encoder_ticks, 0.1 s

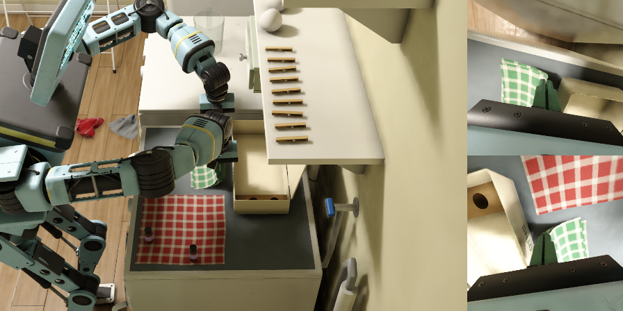R joints 123 2 -112 71 -77 71 -25, 553 16 54, 5 0 -100, -100 -2 -5, 2. L joints 125 40 -114 93 -84 71 -38, 548 234 53, 5 0 -100, 100 1 5, 2. Torso joints 426. Base. Camera 539 -1135 1359, 3 68 -73, 100 -3 2
3446,2076,774,2858,1168,2860,1758,2,3474,2499,753,3108,1087,2857,1617,2,426,0,0,2048

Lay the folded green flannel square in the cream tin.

3507,2098,789,2929,1157,2871,1808,0,3526,2531,772,3171,1074,2882,1651,0,426,0,0,2048
